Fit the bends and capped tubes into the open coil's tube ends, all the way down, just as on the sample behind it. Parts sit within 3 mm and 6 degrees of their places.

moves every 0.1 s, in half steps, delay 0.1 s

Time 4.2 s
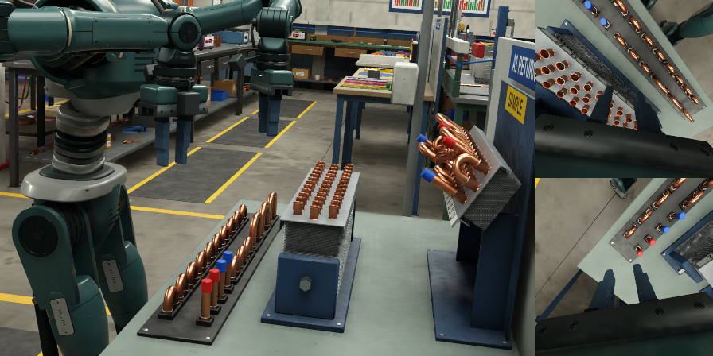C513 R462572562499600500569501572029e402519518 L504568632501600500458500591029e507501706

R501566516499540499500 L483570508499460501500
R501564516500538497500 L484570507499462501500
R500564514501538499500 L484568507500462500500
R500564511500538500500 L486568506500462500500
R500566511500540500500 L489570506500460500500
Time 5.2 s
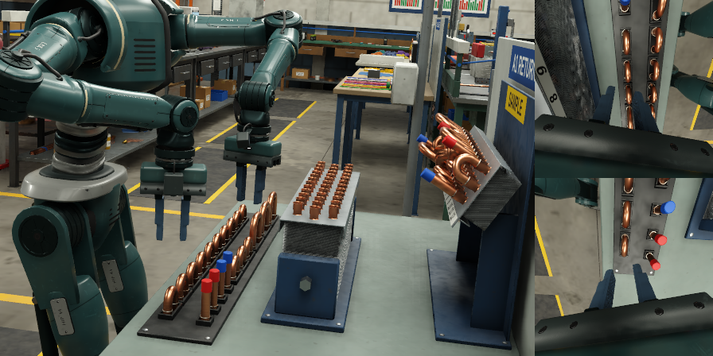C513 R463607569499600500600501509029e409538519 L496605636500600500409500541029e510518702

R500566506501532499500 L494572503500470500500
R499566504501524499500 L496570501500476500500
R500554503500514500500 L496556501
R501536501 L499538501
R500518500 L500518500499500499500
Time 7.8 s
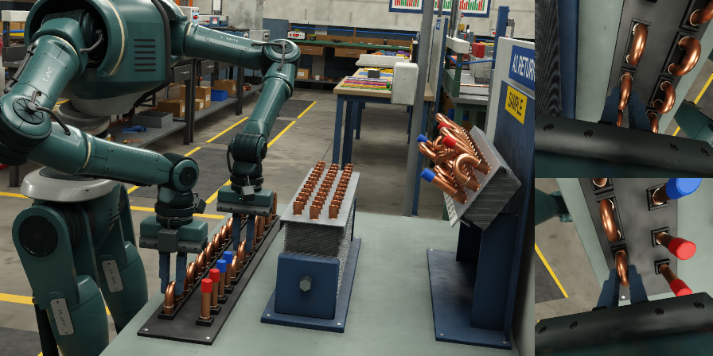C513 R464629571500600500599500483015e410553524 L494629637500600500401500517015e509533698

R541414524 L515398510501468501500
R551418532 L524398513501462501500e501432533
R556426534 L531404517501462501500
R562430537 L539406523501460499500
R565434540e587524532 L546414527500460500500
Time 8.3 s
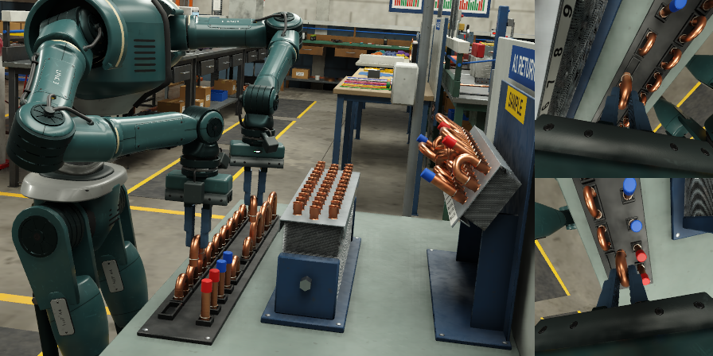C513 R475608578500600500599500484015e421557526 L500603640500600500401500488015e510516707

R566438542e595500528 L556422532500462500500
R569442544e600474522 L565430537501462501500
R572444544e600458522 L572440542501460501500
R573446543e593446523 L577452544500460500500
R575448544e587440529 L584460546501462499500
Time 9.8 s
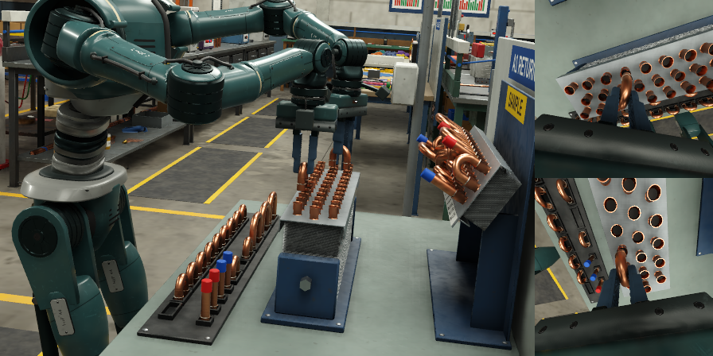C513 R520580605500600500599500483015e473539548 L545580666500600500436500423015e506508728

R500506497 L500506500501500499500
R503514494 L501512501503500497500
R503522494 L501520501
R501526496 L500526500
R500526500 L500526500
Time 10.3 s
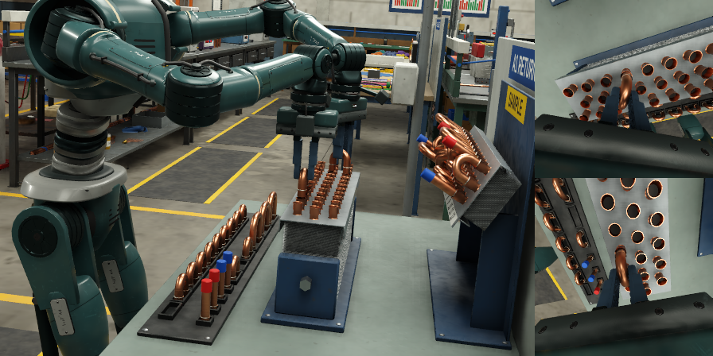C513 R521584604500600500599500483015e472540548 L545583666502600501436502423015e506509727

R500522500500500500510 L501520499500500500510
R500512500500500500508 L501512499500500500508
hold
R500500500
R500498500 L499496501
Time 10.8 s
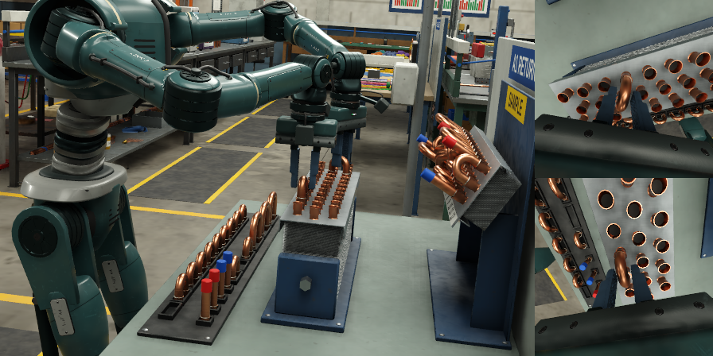C513 R521587604500600500599500483023e472542548 L546587666501600501436502423023e507511726

R500488500 L494482503
R496472501 L484468507500502500500
R484454507 L459472518500514500500
R472448514500500500506e503472494 L432486531500526500506
R457480522e499482493 L419508538500534500500
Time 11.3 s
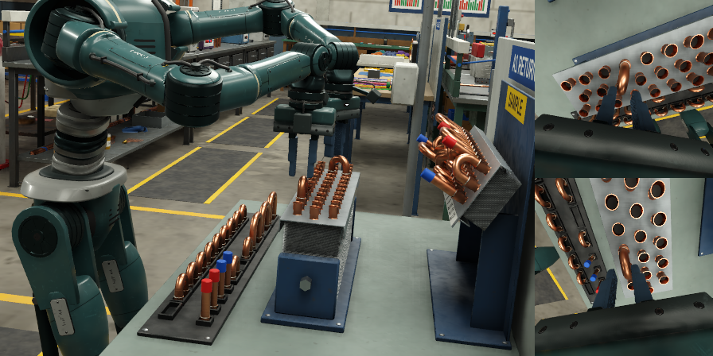C513 R519580605500600500599500483023e472539548 L539582669502600501431502428023e505508731

R446518528e492506491 L419526535500536500500
R446546528e489526494 L421540533501538501500
R452556525e489536500 L425544532500538503500
R457562522e489534500 L428546532500538503500
R457566522e489536503 L428550532500538503500
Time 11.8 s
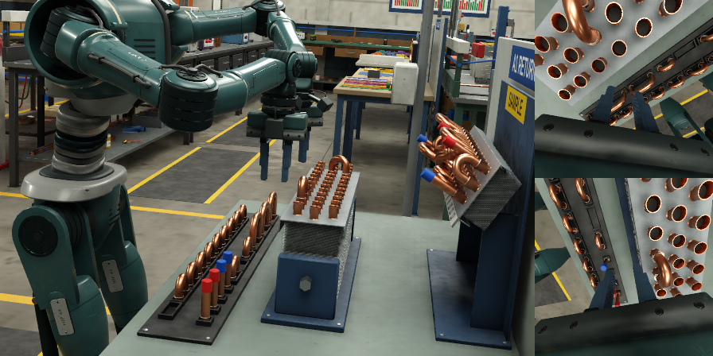C513 R506588612500600500599500483029e470541546 L518590678502600501411502454029e500509744

R460566519 L430554529501538501500
R465566518 L433556529500538500500e489520523
R466568517 L433558529499538501500e490522515
R466570517 L435560528500538503500e490536521
R470570515 L439562526500538503500e487556524
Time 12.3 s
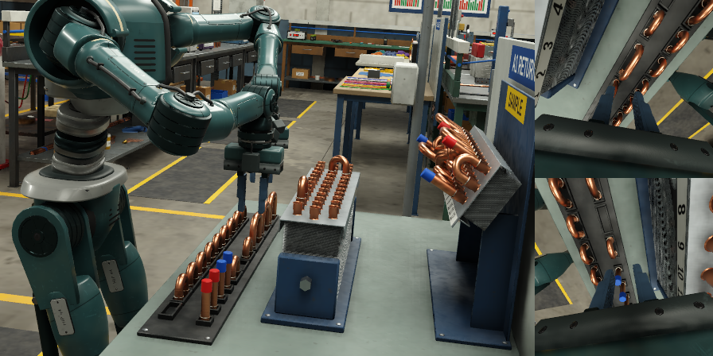C513 R496606616500600500599500483029e467551547 L500605685501600500401501488029e496515751

R474572514e493518504 L442566526500538500500e484562524
R479570513e487532510 L449568522500532500500e486560517
R483562508 L457568517500522500500e486560514
R490546504 L474554511500512500500e484552513
R497528500 L487536507
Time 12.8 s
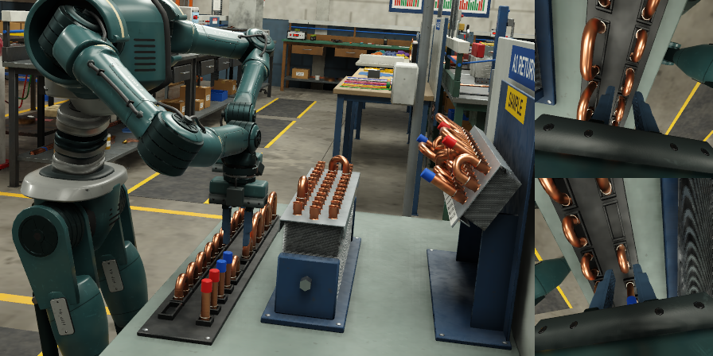C513 R489623620500600500599500483029e464560550 L486622691500600500401500516029e493530756

R500512500 L497518503
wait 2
R500500500
R500502500 L500500500
R500510497 L499510499
R500520497 L497520500
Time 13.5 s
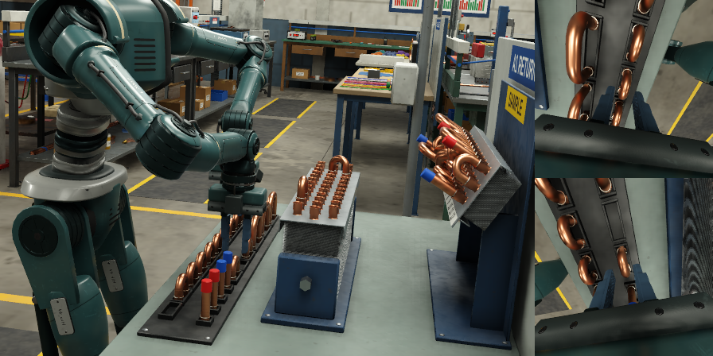C513 R489626620500600500599500483029e463561550 L486626692501600500401501517029e491535757

R500528497 L499526501
R500528500500500500494 L501528501500500500494
R500524500 L500524500
R500516500 L501516499
R500508500
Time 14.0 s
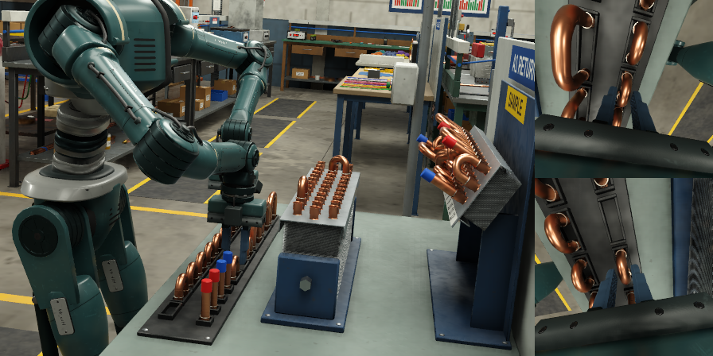C513 R489632619500600500599500483023e462563551 L486632692500600500401500517023e492538755

L500502500
hold
R501500501500500500477 L500500500500500500477
hold
hold
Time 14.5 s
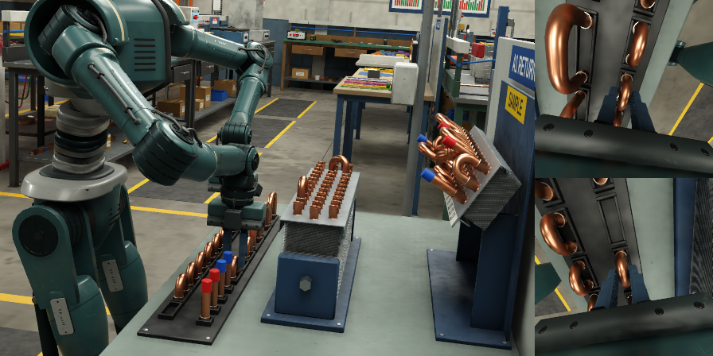C513 R489633619500600500599500483016e462564551 L485633692500600500402500517017e492539755

hold
R501496499 L500496500
R501480499 L500482500
R500460500500498500500 L503460500500502500500
R500430500500488500500 L507430499500514500500
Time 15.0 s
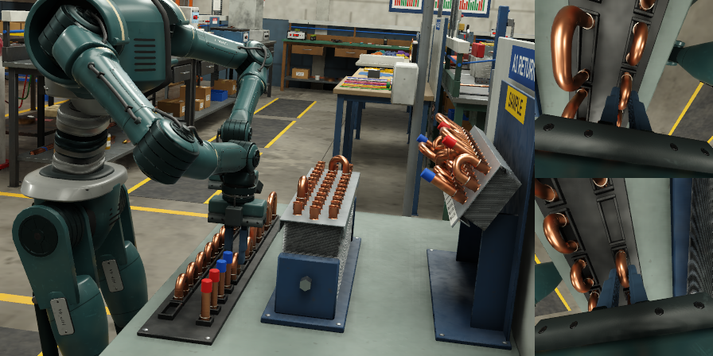C513 R490630619500600500599500483015e462563551 L486630692500600500402500517015e492538756

R504406499500476500500 L516408499500524500500e497440517
R511394497500466500500 L527400496501532501500e500432511
R513394496499462501500 L535402493501538501500e499438507
R518398496499462501500e517466497 L544408490500540500500e496444504
R525398495500462500500e524444499 L555414491500540500500e497448500
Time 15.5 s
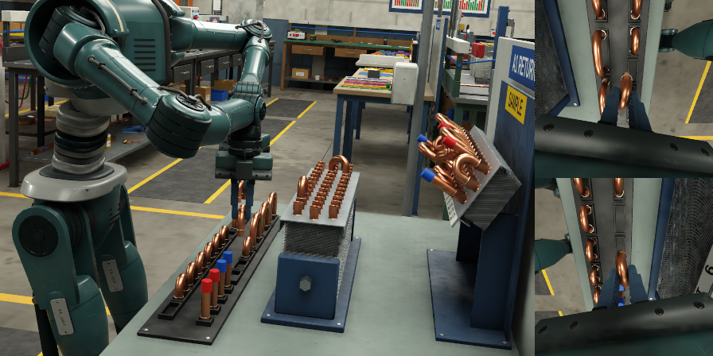C513 R492605619500600500600500509015e467552548 L492606690500600500409500542015e491524759

R533404493500460500500 L565424489500538500500e501458493
R541404490500460500500 L574428486500540500500e506462489
R551412489499462501500 L578436485500540500500e511468480
R562418486500462500500 L585442484500540500500
R574434484500462500500 L589454482500538500500
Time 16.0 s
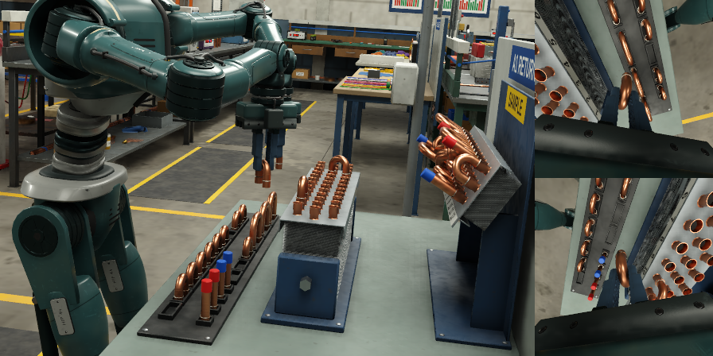C513 R503580616500600500590500544015e473537548 L511587687500600500430500571015e492512757

R584448482500460500500 L595460482499538499500
R592470479500460500500 L596468481499540499500
R596496478500462500500 L598478482500538500500
R586524479499470499500 L596490481501532499500e530498448
R572544482500478497500 L589500482500524497500e529500446
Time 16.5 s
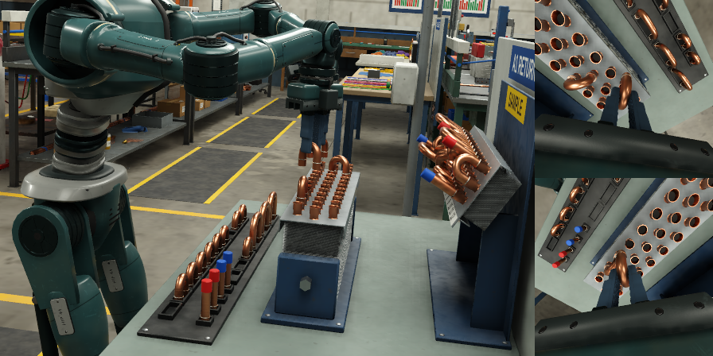C513 R526572611499600500570500572015e478529554 L536578682500600500458500591015e498510748

R544548490500488497500 L562510489
R518536496 L534514495
R503520500 L513510499
R500506500500500500500
hold
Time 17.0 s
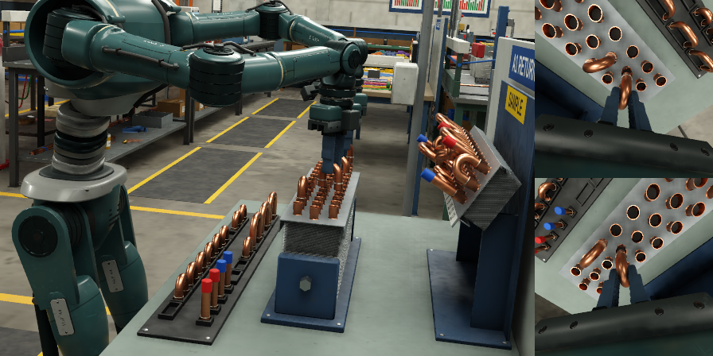C513 R534580609500600500564500577015e480532558 L548580680501600500465500594015e503511739

hold
hold
L500500500
hold
R499502501
hold
R500500500
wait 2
R500506500 L500506500
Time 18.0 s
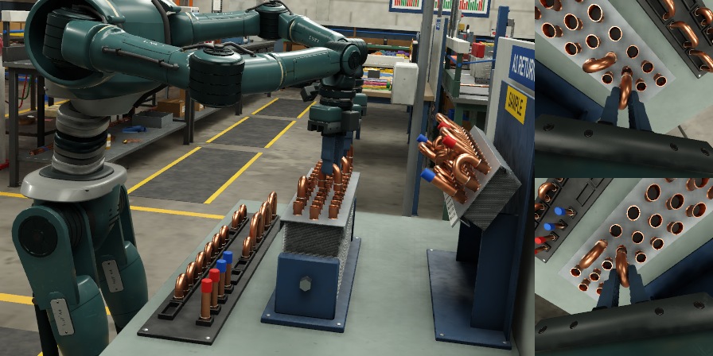C513 R534581609500600500564500577015e480533558 L548580680501600500465500594015e503511739

R501514499 L497512500
R501522499499500501500 L497520500
R500526500 L500524500
R500524500 L500524500
R500522500500500500510 L500520500500502500510
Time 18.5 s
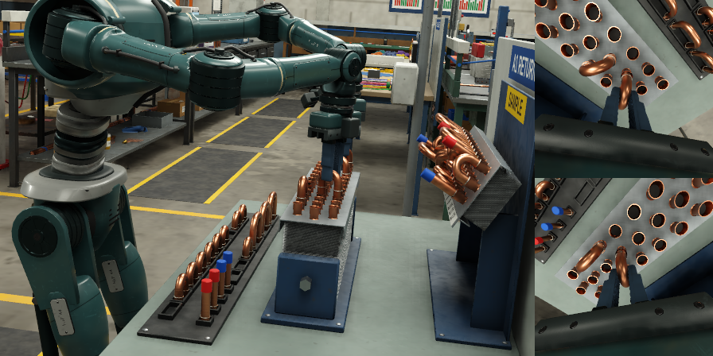C513 R534584609499600500564501577015e480534558 L547584680501600500465500594015e503513739

R500512500500500500508 L500512500499502499508
L500506500
R500500500
R500498500 L499496501
R496482501 L499480501
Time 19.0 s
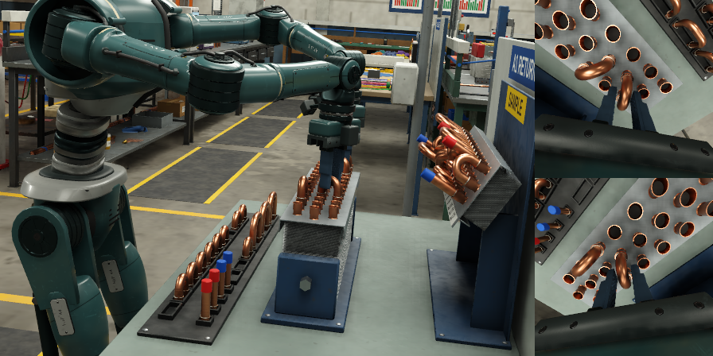C513 R534587609499600500564501577023e480536558 L547587680502600499466501594023e503514739

R486466506500502500500 L491464506500496500500
R459462521500512500500 L466454517500486500500
R432470536500524500506 L440456528501476501506
R415490545500534500500 L423482539500468503500
R412512545500538500500 L418514542500462503500
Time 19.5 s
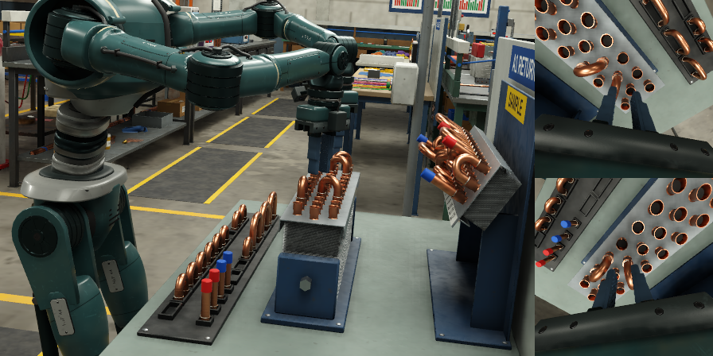C513 R526581613499600500570501571026e479534556 L541578683502600500457501590025e499510745

R416528543500538500500 L419538540500460500500e461510558
R418536545500538500500 L420548539500462500500e461512552
R420542542500540500500 L423554536501462501500e466518545
R420550542501540501500 L426560536500460503500e467524538
R425556540501540501500 L429562536500460503500
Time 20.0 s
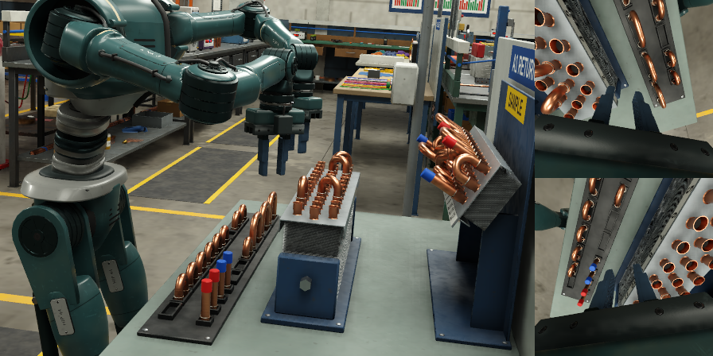C513 R504587625500600499590500543029e477540556 L519587694501600500429501570029e489513760

R428560538500540500500 L430564535501460501500
R433562535500540500500 L433566532500460500500
R436568532500540500500 L436570532500462500500
R440574531500540500500 L440572531500462500500
R447580529500538500500 L440576528500462500500
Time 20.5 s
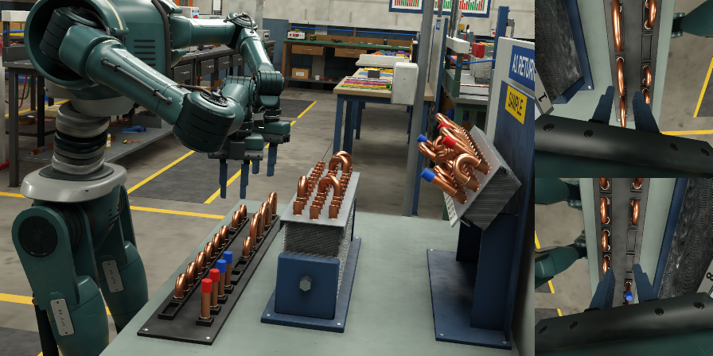C513 R485603635500600500600500508029e476553561 L501604703501600500409501541029e480521769

R462582521500530500500 L449576525499468501500e476542513
R472582514500522500500 L457574519500476503500
R484562507500512500500 L474558514
R494540503 L489538506500496500500
R499520501 L497518503
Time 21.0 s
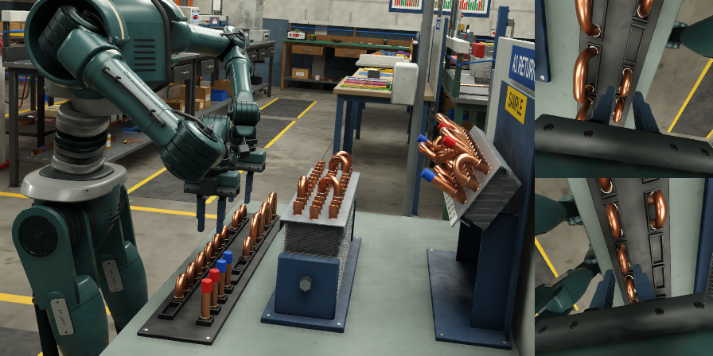C513 R475623640500600499599500483029e470566566 L489623709499600500402499517029e476530772

hold
hold
hold
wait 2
R501498499
hold
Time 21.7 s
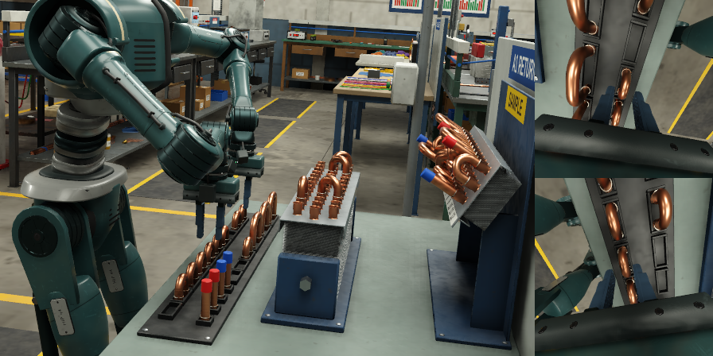C513 R475626640500600499599500483029e470567566 L488625709500600500401500517029e476531772

hold
hold
R501510499 L500512500501502499500
R500522497 L500522500
R500528497 L499528499e503518497
R500528500501500499494 L500528500500500500494e501520496
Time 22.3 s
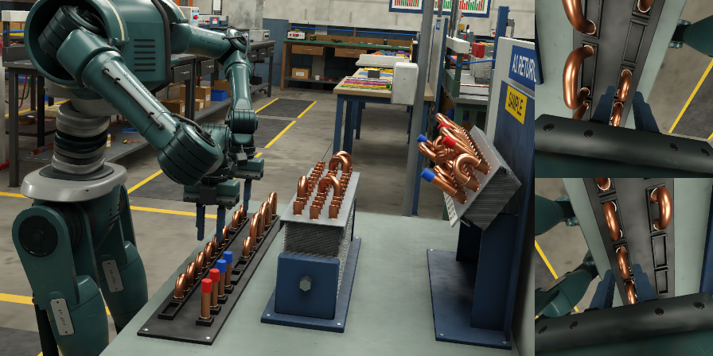C513 R475628639500600499599500483029e469567565 L488628709500600500402500518029e477532771

R500522500 L499524501e501516496
R500516500 L500516500
hold
hold
hold
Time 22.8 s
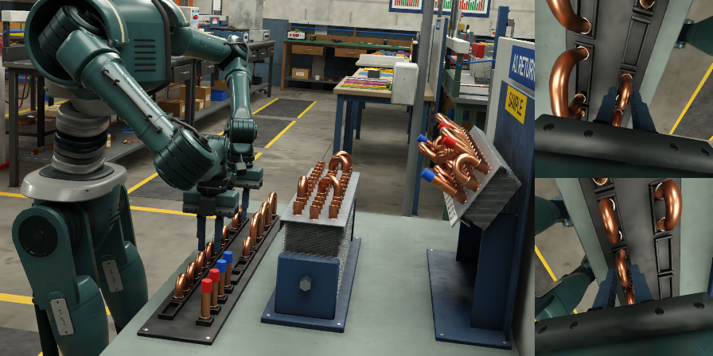C513 R475633639500600500599500483023e468569565 L488633709500600500402500518023e478536770

R500500500500500500477 L501500501500500500477
hold
hold
hold
R500490500 L501490499
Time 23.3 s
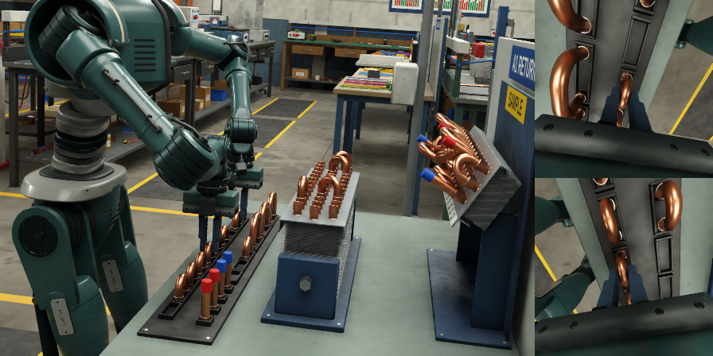C513 R475633639500600500599500483015e468569565 L488633709500600500402500518016e478536770

R500472500 L501472499
R506444500500506500500 L507448496500506500500
R511418497501518501500 L516424493500520500500
R521402493501530501500 L526410489500530500500
R530402490499536501500e517474497 L533412485500536500500
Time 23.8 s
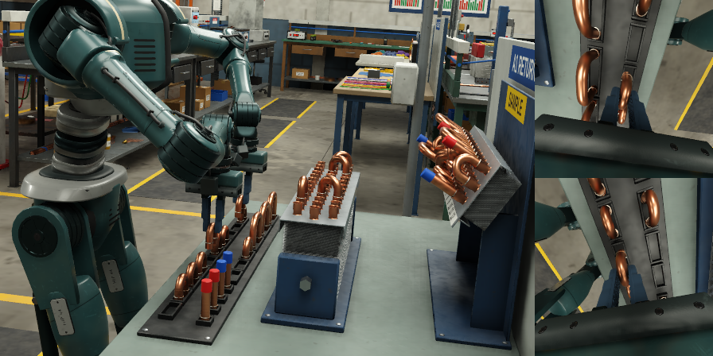C513 R477619639500600501597500475015e470565564 L491620708500600500404500527015e475531772

R540406489499538501500e520470500 L541416482500538500500
R550410488500538500500e530446496 L547420479500540500500
R561416485500540500500e535424488 L553426476500538500500
R569424482500540500500e531422489 L557430475500538500500
R577432481500540500500e521440493 L561434474500538500500
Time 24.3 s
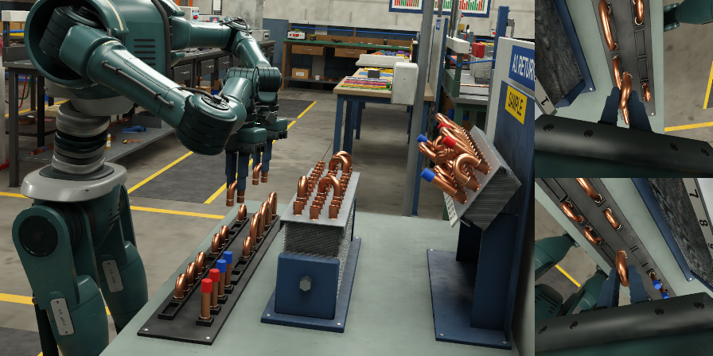C513 R490595636500600500582500443015e477553563 L503599703501600500418500558015e478523771

R581440479500538500500e517442494 L565436472500540500500
R585450478500538500500e517442500 L568440469500540500500
R591456475500538500500e514452503 L572444468500538500500
R594464475500538500500 L574452467500538500500
R598472474500540500500 L578456465500538500500
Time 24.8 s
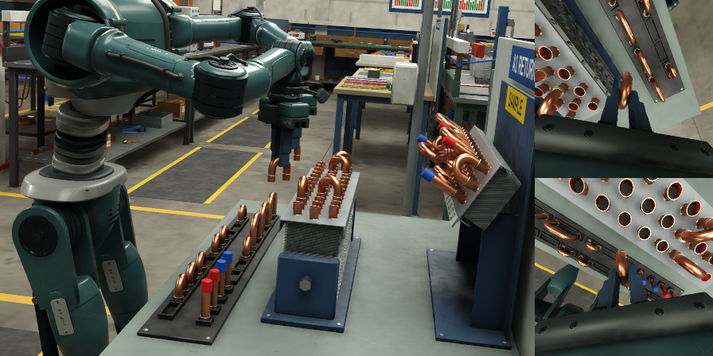C513 R512581630499600500557501418015e482538562 L521582695500600500443500583015e487516763

R595484474500536500500 L578468465499534499500e539484451
R591494475500526497500 L577484467500528497500e539486445
R574504481500516497500 L561504474500518497500
R547514488 L535518485500508500500
R523516495 L514520494
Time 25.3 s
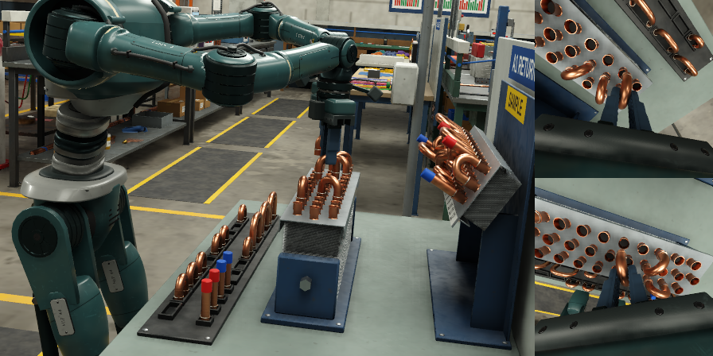C513 R535579623499600501534501406015e485533568 L539578687501600500465500594015e497513749

hold
hold
hold
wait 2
L499502501
hold
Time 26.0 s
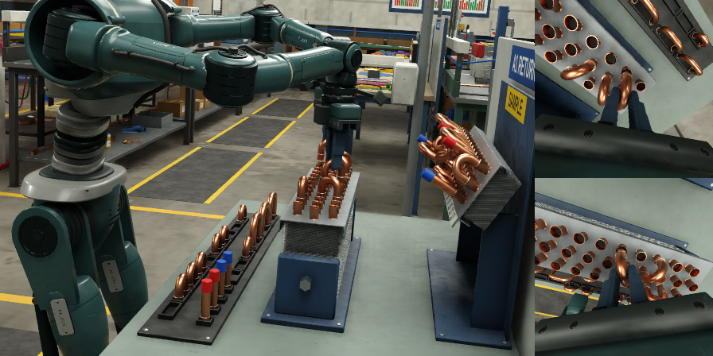C513 R536580623500600500535500406015e485534569 L540580686500600500466500594015e499514748

R500502500
hold
R500500500
R500500500
R500504500 L500504500
R500512500499500499500 L500512500499500499500
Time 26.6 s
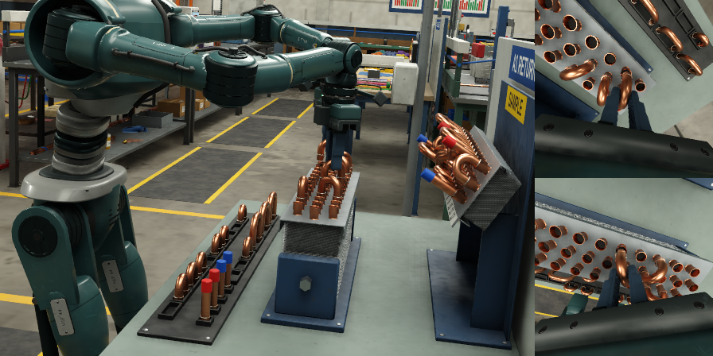C513 R536581623500600500535500406015e485534569 L540580687500600500466500594015e498514748

R500520500 L500520500
R500524500 L500526500
R501524499 L500524500
R500522500500500500510 L500520500500500500510
R500512500500500500508 L500512500500500500508
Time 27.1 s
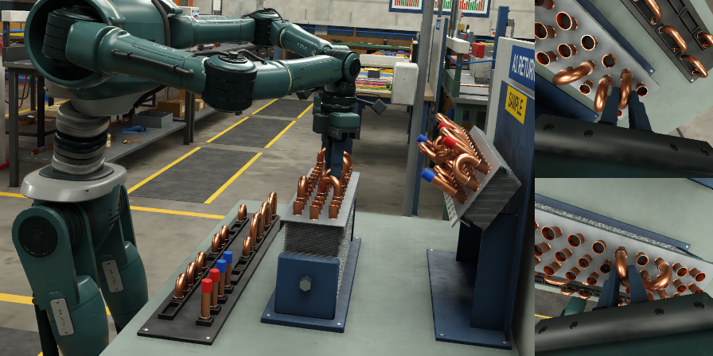C513 R537586623500600500535500406015e485536569 L540585687501600500466501594015e499517748

hold
hold
R500496500 L500496500
R499482501 L499482501
R493464504500498500500 L497464506500498500500
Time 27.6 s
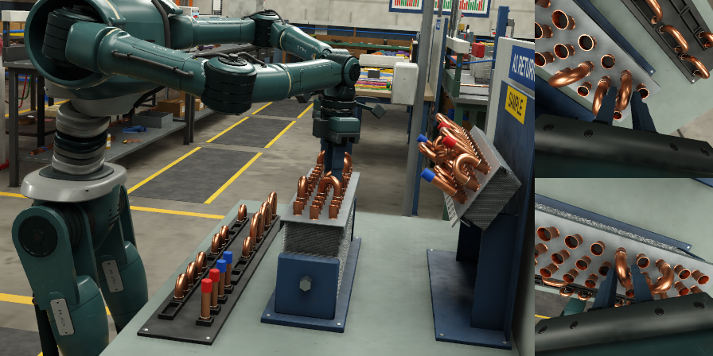C513 R536587623500600500535500406023e485537569 L540586687501600500466501594023e499517748

R476450515500488500500 L486450523500486500500
R457448531500476500506 L471450542500474500506
R443476545499466501500 L460476559500466500500
R435512550499462501500 L457506565500462500500
R436536549500462500500 L458530566501462501500
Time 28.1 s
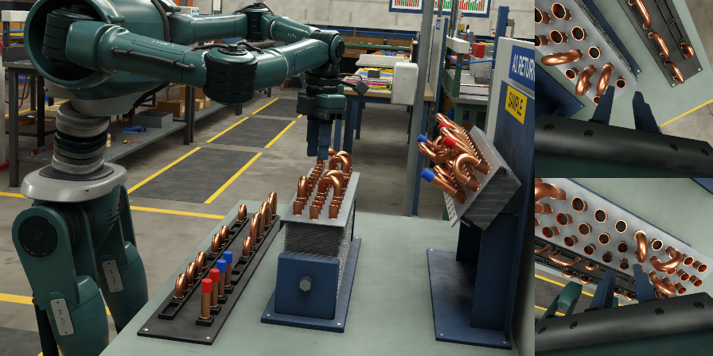C513 R527578630500600499552499415029e485533569 L533577696502600499448501585029e492514757

R440546545501462501500 L460538562501462501500
R443554542501462501500 L460546559500462503500
R445560543500462500500 L463550559499462501500
R447564541500462500500 L464554558500462500500e452514536
R450566538500462500500 L466554553501462501500
